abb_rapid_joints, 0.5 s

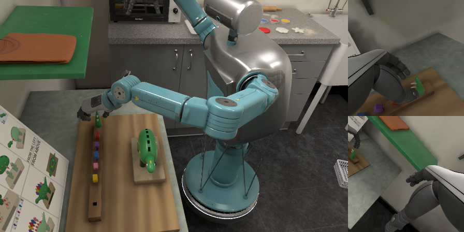R joints 154 37 -79 98 -79 106 -116, 461 -155 347, 0 0 -100, 100 0 0, 96, tips 15 -12 123, 21 106 124, 4 106 125. L joints 127 42 -108 87 98 -44 50, 671 147 102, -4 -42 -91, -100 9 0, 38, tips 15 -20 124, 21 -73 125, 4 -73 125. Torso joints 153. Base. Camera 643 907 720, -24 -73 -63, -97 25 8
T_ROB_R: MoveAbsJ [153.7,36.6,-79.1,98.4,-78.8,105.6,-115.8], vmax, fine, tool0;
T_ROB_R: g_MoveTo 96.0;
T_ROB_R: Set_thumb [15.0,-12.0,123.1];
T_ROB_R: Set_index [21.2,105.6,124.3];
T_ROB_R: Set_middle [4.0,106.3,125.3];
T_ROB_L: MoveAbsJ [127.1,41.6,-107.8,86.8,97.6,-44.3,49.6], vmax, fine, tool0;
T_ROB_L: g_MoveTo 38.3;
T_ROB_L: Set_thumb [15.1,-20.0,124.2];
T_ROB_L: Set_index [21.0,-73.4,125.0];
T_ROB_L: Set_middle [4.4,-73.0,125.0];
Set_torso [152.9];
Set_base [0.0,0.0,0.0];

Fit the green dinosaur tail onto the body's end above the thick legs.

T_ROB_L: MoveAbsJ [125.7,41.0,-108.6,88.1,94.8,-42.1,52.4], vmax, fine, tool0;
T_ROB_L: g_MoveTo 28.1;
T_ROB_L: Set_thumb [15.1,-25.9,124.3];
T_ROB_L: Set_index [21.0,-69.4,125.0];
T_ROB_L: Set_middle [4.4,-69.0,125.0];
